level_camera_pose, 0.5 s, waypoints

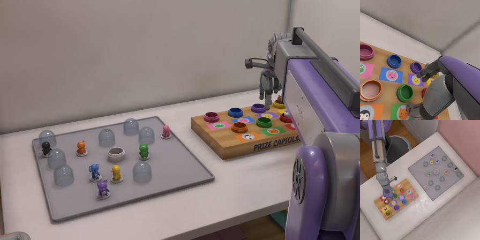R 262 473 1118, 1 100 1, 7 -1 100, 56, tips 15 12 122, 24 83 123, 6 83 123, -9 31 78, -18 32 70. Base. Camera 605, 0 43 90, 100 0 0
R565618530501600501507499600056t500500500i500500500m500500500r500500500l500500500 B500500500

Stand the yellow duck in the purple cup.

R523623505500600500505500600057t500499500l500500501
